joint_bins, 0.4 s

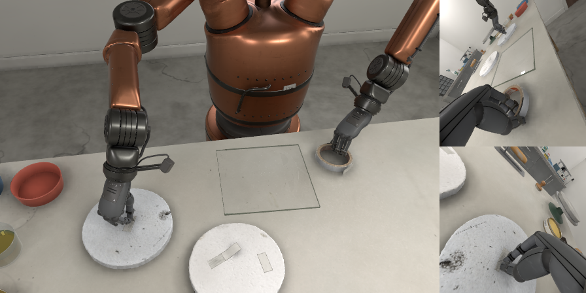R joints 47 81 70 49 71 -60 -138, 638 -442 28, -14 8 -99, 82 -55 -16, 0, tips 13 30 104, 15 38 104, 5 38 53, -8 36 46. L joints 24 54 21 109 -25 0 -47, 489 94 16, 1 -2 -100, -60 80 -3, 3, tips 13 -29 105, 19 -46 105, 3 -44 104, -10 -46 101. Torso joints 120. Camera 1086 -317 697, -68 11 -72, 15 99 1

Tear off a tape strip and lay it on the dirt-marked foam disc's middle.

126 128 130 125 135 121 122 10 127 123 128 127 136 130 128 127 130 128 127 130 128 128 128 128 128 128 128 37 129 133 128 128 123 128 127 123 128 127 123 128 128
